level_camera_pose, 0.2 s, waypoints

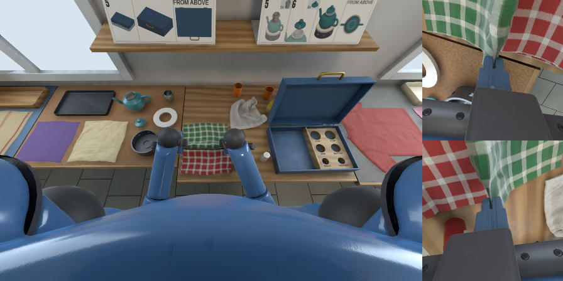R 81 687 320, 0 95 31, 1 -31 95, 2. L -148 686 321, 0 95 30, 0 30 -95, 2. Base. Head 0 63. Camera 784, 0 89 46, 100 0 0
R520672330500595531501469595002 L463672330500595530500530405002 B500500500 E500500

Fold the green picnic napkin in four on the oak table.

R520672330500595531501469595001 L463672331500595531500531405000
